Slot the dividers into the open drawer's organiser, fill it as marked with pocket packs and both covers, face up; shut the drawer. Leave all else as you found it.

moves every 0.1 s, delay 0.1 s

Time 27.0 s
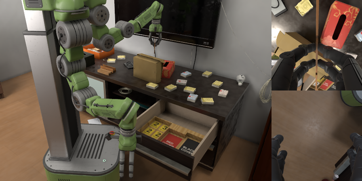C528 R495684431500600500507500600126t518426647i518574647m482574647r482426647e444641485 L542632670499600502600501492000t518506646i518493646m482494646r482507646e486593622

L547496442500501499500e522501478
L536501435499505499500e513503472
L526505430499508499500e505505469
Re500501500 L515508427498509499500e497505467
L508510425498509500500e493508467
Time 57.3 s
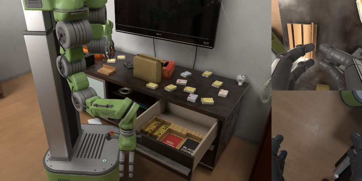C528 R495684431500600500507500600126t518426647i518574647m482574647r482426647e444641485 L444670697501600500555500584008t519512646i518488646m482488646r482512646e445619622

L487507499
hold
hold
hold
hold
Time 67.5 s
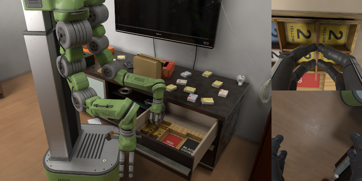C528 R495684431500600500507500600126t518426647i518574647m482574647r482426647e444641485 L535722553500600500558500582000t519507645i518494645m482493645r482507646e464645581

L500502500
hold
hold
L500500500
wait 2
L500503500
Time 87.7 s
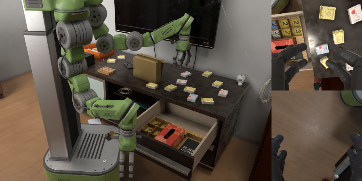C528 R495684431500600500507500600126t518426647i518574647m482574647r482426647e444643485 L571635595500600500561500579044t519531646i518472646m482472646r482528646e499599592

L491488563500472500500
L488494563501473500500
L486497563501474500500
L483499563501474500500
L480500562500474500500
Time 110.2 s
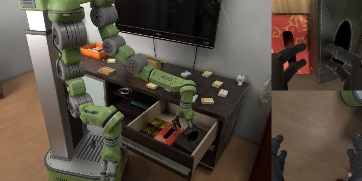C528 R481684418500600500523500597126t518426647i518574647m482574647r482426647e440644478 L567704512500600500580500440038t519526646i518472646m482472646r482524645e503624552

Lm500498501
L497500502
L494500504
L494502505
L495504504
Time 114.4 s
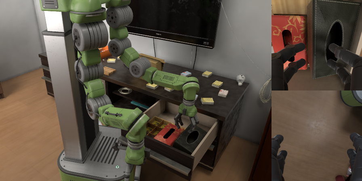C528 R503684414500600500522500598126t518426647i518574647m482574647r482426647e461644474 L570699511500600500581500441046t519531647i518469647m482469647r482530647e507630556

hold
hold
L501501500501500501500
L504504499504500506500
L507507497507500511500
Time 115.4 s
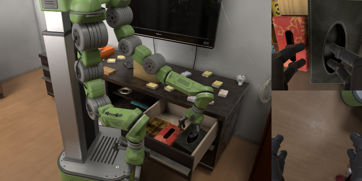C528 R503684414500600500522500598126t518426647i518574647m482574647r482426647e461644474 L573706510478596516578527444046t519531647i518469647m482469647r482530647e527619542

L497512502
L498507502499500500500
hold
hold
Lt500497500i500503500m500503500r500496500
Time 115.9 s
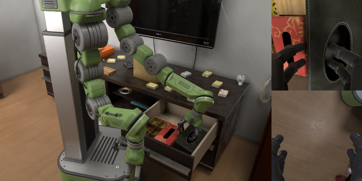C528 R503684414500600500522500598126t518426647i518574647m482574647r482426647e461644474 L572709510478596515578527444046t519531647i518469647m482469647r482530647e527620542

Lt500492500i500508500m500508500r500494500
Li500505500m500510500
Lt500495500i500505500m500505500r500494500
Lt500499500i500502500m500502500r500498500
Lt500497499i500507498m500506498r500494498
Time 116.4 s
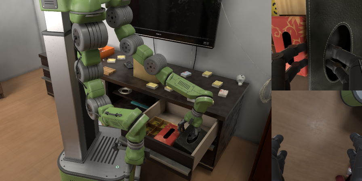C528 R503684414500600500522500598126t518426647i518574647m482574647r482426647e461644474 L572709510478596515578527444033t519523647i518475647m482475647r482523647e527620542

Lt500496499i500508498m500508498r500493498
Lr500494498
Lt500497499m500507498
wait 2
L499498501499500498500
L498496501497500496500
L496495501496500494500
L494495502495500493500
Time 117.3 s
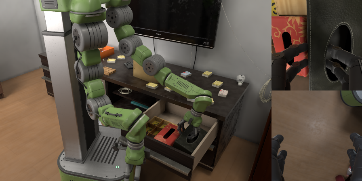C528 R503684414500600500522500598126t518426647i518574647m482574647r482426647e461644474 L572708510481597513579523443031t519523646i518477646m482477646r482522646e522624546

L494496502495500493500
L496497501496500494500
L498497500497500496500
L498497500498500497500
L499498500
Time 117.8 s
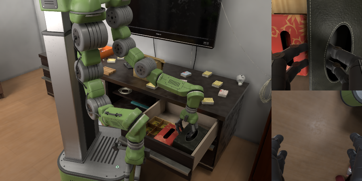C528 R503684414500600500522500598126t518426647i518574647m482574647r482426647e461644474 L570707511492599506581510442030t519523646i518477646m482477646r482522646e513629551

L500499500499500499500
hold
L499499501
L499499501
L498502502498500498500
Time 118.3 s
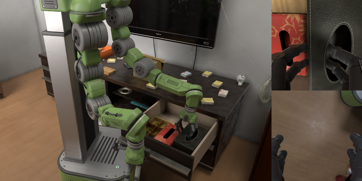C528 R503684414500600500522500598126t518426647i518574647m482574647r482426647e461644474 L570707510493600505581509442030t519523646i518477646m482477646r482522646e513629552

L496506503497500496500
L495508504497500495500
L496509503497500495500t500496498i500505498m500505499
L497510502497500497500
L498511502
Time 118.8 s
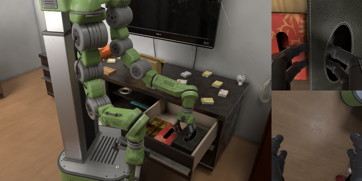C528 R503684414500600500522500598126t518426647i518574647m482574647r482426647e461644474 L568711512499600501581501441030t519523646i518477646m482477646r482522646e507634556

L500508501499500499500
L500504500
L500501500
hold
hold
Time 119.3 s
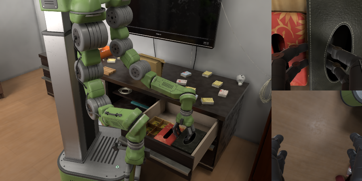C528 R503684414500600500522500598126t518426647i518574647m482574647r482426647e461644474 L568715512500600500581500441030t519523646i518477646m482477646r482522646e507634556

L499500501t500497500i500504499m500504499r500496499
Lt500499500i500501500m500501500r500499500
Lt500501500i500499500m500499500r500501500
Li500498500m500498500r500501500
Lt500502500i500498500m500498500r500502500
Lt500502500i500497500m500497500r500502500
Lt500505500i500494500m500493500r500506500
Li500493500m500492500r500506500
Li500492501m500492501r500505500
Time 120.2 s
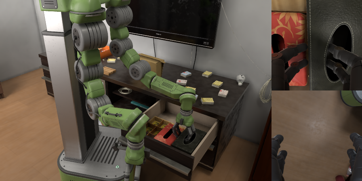C528 R503684414500600500522500598126t518426647i518574647m482574647r482426647e461644474 L568715512500600500581500441040t519529646i518473645m482473646r482528647e507634556

Lt500502500i500493501m500493501
L499499501i500493501m500493501
L498489501i500493502
L498478501m500494501
L500473500t500500501i500500501m500500501
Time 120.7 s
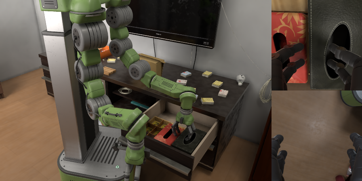C528 R503684414500600500522500598126t518426647i518574647m482574647r482426647e461644474 L568710512500600500581500442050t519531646i518465647m482465647r482531647e506634557

L500477500i500504500m500503500
L500487501i500504499
L500495501
hold
Lm500501500
L501498501501500500500t500503500i500498500m500499500r500503500
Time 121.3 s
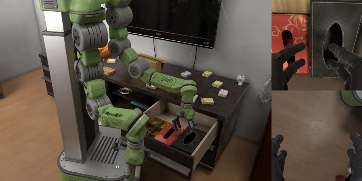C528 R503684414500600500522500598126t518426647i518574647m482574647r482426647e461644474 L568704512500600500581500442046t519531647i518469646m482468647r482531647e506633557

L505490506502500499500t500508500i500492500m500493500r500508500
L510480513504501497500t500513500i500487500m500487500r500513500
L516471521507501495500t500515500i500484500m500484500r500516500
L521464525509501494500i500489500m500489500
L524458529510501493500r500506500
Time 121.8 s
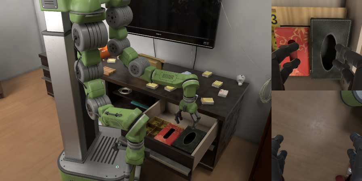C528 R503684414500600500522500598126t518426647i518574647m482574647r482426647e461644474 L575692520507599509580500440078t519547647i518453647m482453647r482547647e507629558

L526455531511502492500
L527454532511502492500
L527454532512501492500
L526454532512501492500
L527454533512501492500e508481501
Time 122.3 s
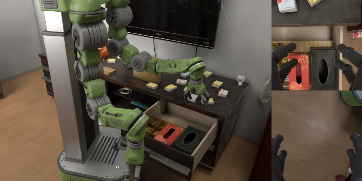C528 R503684414500600500522500598126t518426647i518574647m482574647r482426647e461644474 L590668537522594527579500438081t519549647i518452647m482452647r482549647e510621558

Re500499500 L527454533511501491500e508481501
L526454532511502491500
L526454532511502492500
L527454532511501492500
L527454532511501491500
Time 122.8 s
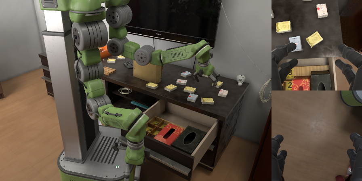C528 R503684414500600500522500598126t518426647i518574647m482574647r482426647e461644474 L606642555536582544577500436081t519549647i518452647m482452647r482549647e516612559

L525456531511502491500
L523458529510502491500
L520464526508501492500
L515472520506501494500
L511480514505501496500
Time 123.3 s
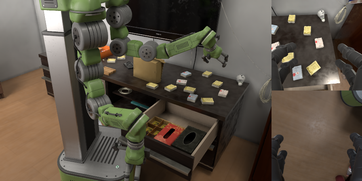C528 R503684414500600500522500598126t518426647i518574647m482574647r482426647e461644474 L618622569548568555575500434081t519549647i518452647m482452647r482549647e521607561

L506489507
L501497503
hold
hold
hold
hold
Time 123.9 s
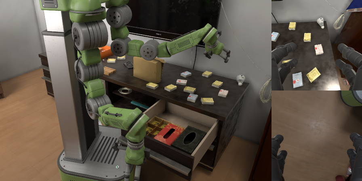C528 R503684414500600500522500598126t518426647i518574647m482574647r482426647e461644474 L620619571550566556575500434081t519549647i518452647m482452647r482549647e521607561

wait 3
L498511500496496503500
L497524500492491506500
L497535501487487509500
L496544501483485511500
L495550501480483511500
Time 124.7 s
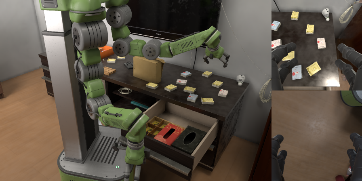C528 R503684414500600500522500598126t518426647i518574647m482574647r482426647e461644474 L618631571534578552584500446081t519549647i518452647m482452647r482549647e528605561

L495552502478482511500
L494553502477481509500
L494553502476481507500
L494550502477483505500
L495544502480485503500
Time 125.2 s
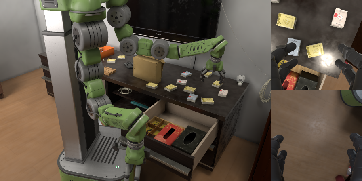C528 R503684414500600500522500598126t518426647i518574647m482574647r482426647e461644474 L615661571504597522597501478081t519549647i518452647m482452647r482549647e536610569

L496534502484488502500
L497523502488492500500
L498512501493496499500
hold
hold
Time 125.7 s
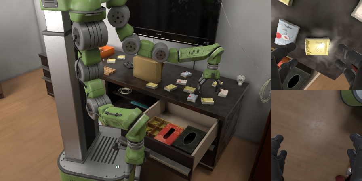C528 R503684414500600500522500598126t518426647i518574647m482574647r482426647e461644474 L613675571500600500600500494081t519549647i518452647m482452647r482549647e536615574

hold
hold
Re501506498 L499511499e501509499
L500523497500499500500
L500526497
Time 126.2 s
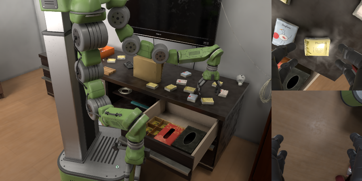C528 R503684414500600500522500598126t518426647i518574647m482574647r482426647e461646474 L613680570500600500600500494081t519549647i518452647m482452647r482549647e536618574

L500522497
L499521499
L499518500
L499511500
hold
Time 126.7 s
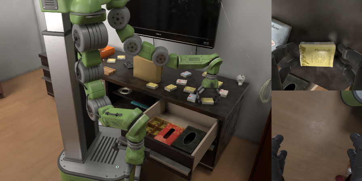C528 R503684414500600500522500598126t518426647i518574647m482574647r482426647e461646474 L613691569500600500600500495081t519549647i518452647m482452647r482549647e536621574

hold
Lt500497500i500503500m500502500r500498500
Lt500491500i500508500m500508500r500492500
Lt500497500i500501500m500501500r500499500
Li500501500m500501500r500499500
Lt500499500i500502500m500502500r500498500
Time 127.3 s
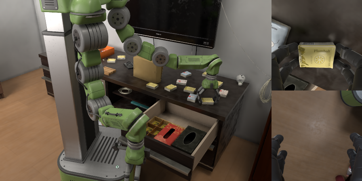C528 R503684414500600500522500598126t518426647i518574647m482574647r482426647e461646474 L613691569500600500600500495074t519545647i518455647m482455647r482545647e536621574

Li500505500m500505500r500495500
Lt500496500i500505500
Lt500495500i500505500m500505500r500495500
Li500505500m500505500r500495500
Lt500499500i500502500m500502500r500498500
Lt500499500i500503500m500502500r500498500
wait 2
L496487500
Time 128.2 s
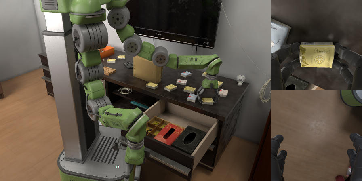C528 R503684414500600500522500598126t518426647i518574647m482574647r482426647e461646474 L613691569500600500600500495063t519540647i518461647m482460647r482540647e536621574

L491475498500499500500
L477471495500493500500
L462475492500485501500
L448484488500478501500t500498499
L440494486500473501500
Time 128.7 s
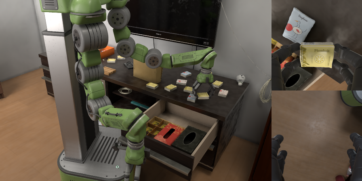C528 R503684414500600500522500598126t518426647i518574647m482574647r482426647e461646474 L598678566501600500599499515063t519540647i518461647m482460647r482540647e521626573

L437504486500473501500
L438512486500474501500
L439520486500473502500
L441526487500472502500
L448529489500474501500
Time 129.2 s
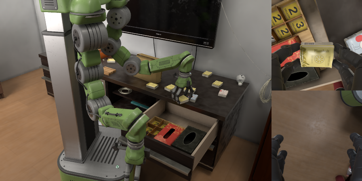C528 R503684414500600500522500598126t518426647i518574647m482574647r482426647e461646474 L565686559501600501579499561062t519539646i518461647m482460647r482540647e491637574

L456529490499477501500
L467524493499482501500
L477518496500488501500
L487509498500494501500
L495503499
